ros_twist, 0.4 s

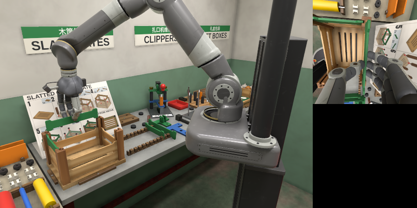R 658 92 205, 8 -5 -100, 85 -51 9, 1, tips 0 -11 175, 30 13 178, 0 13 178, -30 13 178. Base. Camera 54 801 570, 29 -89 -34, -95 -31 0

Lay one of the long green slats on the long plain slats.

twist: {linear: {x: 0.000, y: -0.002, z: -0.033}, angular: {x: -0.03, y: -0.05, z: 0.01}}
gripper: {position: 0.000}
thumb: {thumb_x: 0.000, thumb_y: 0.000, thumb_z: 0.000}
index: {index_x: 0.000, index_y: 0.000, index_z: 0.000}
middle: {middle_x: 0.000, middle_y: 0.000, middle_z: 0.000}
ring: {ring_x: 0.000, ring_y: 0.000, ring_z: 0.000}
cmd_vel: {linear: {x: 0.000, y: 0.000}, angular: {z: 0.000}}
